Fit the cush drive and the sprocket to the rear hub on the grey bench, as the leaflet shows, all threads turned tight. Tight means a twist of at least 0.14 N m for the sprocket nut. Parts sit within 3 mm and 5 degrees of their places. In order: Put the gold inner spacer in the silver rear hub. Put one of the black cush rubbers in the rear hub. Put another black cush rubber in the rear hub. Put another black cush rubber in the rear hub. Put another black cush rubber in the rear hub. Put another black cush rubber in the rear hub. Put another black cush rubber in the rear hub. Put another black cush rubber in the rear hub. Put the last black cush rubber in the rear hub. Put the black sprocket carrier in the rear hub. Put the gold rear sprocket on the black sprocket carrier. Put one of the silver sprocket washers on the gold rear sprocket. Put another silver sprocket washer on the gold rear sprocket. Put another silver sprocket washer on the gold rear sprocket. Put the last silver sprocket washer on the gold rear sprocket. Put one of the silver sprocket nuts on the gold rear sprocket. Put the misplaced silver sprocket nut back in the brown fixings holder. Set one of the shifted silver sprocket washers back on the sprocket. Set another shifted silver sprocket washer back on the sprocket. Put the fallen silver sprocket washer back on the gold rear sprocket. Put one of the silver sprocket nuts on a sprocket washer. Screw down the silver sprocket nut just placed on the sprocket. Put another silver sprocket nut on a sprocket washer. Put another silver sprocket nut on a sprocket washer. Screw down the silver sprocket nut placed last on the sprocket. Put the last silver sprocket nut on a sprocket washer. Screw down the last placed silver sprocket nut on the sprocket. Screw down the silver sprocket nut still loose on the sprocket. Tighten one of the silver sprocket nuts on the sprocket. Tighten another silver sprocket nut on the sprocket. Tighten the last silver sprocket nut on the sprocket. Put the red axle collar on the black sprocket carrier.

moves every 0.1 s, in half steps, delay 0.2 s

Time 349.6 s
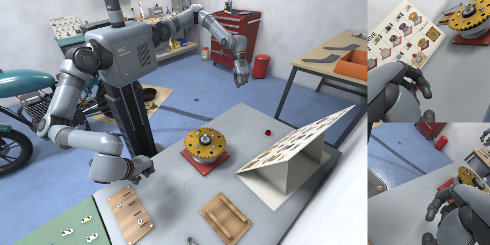C541 R444649335500600499553501585009t517529608i525564609m506544574r487540567e365605366 L563622464500600500480500598008t517471608i525437609m506456575r487460567e509550556

R430534438501506502500
R441540447501504502500
R454546458500504500500
R475544476
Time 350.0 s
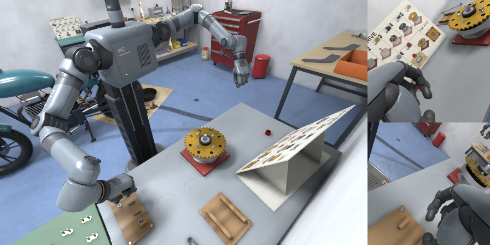C541 R431655323500600500556500583009t518529608i525564609m506544574r487540567e362603366 L563622464500600500480500598008t517471608i525437609m506456575r487460567e509550556

R492536492
R498518501
hold
R500500500
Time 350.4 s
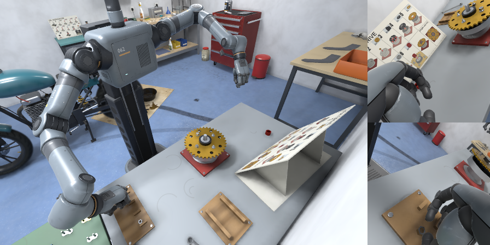C541 R426664319500600500557500582009t518529608i525564609m506544574r487540567e363604366 L563622464500600500480500598008t517471608i525437609m506456575r487460567e509550556

hold
hold
R502506501500504500500
R502510501500508500500
R501516502
